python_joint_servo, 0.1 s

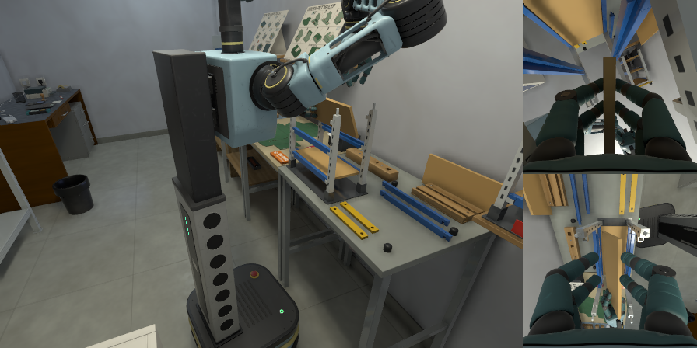R joints 134 43 -102 111 -58 95 76, 391 -139 1196, 7 0 -100, -98 18 -7, 28, tips 19 -22 131, 19 22 131, -19 22 131, -19 -22 131. L joints 49 61 -60 110 -44 49 -9, 434 62 1049, -1 -95 -31, 91 -14 40, 3, tips 18 9 130, 19 -10 131, -19 -10 130, -19 9 130. Torso joints 730. Base. Camera -312 -763 1350, 44 76 -47, 86 -52 -3
right.servo_j([2.336, 0.757, -1.777, 1.937, -1.008, 1.661, 1.334])
right.gripper.move(0.028)
right.move_thumb(0.019, -0.022, 0.131)
right.move_index(0.019, 0.022, 0.131)
right.move_middle(-0.019, 0.022, 0.131)
right.move_ring(-0.019, -0.022, 0.131)
left.servo_j([0.855, 1.064, -1.045, 1.919, -0.764, 0.859, -0.154])
left.gripper.move(0.003)
left.move_thumb(0.018, 0.009, 0.130)
left.move_index(0.019, -0.010, 0.131)
left.move_middle(-0.019, -0.010, 0.130)
left.move_ring(-0.019, 0.009, 0.130)
torso.move(0.730)
base.move(0.000, 0.000, 0.000)

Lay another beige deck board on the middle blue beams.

right.servo_j([2.347, 0.762, -1.789, 1.939, -1.002, 1.666, 1.326])
right.move_thumb(0.019, -0.023, 0.131)
right.move_index(0.019, 0.023, 0.131)
left.servo_j([0.703, 1.065, -0.972, 1.938, -0.744, 0.751, -0.485])
left.gripper.move(0.000)
left.move_thumb(0.018, -0.021, 0.108)
left.move_index(0.019, 0.034, 0.091)
left.move_middle(-0.019, 0.034, 0.091)
left.move_ring(-0.019, -0.033, 0.092)
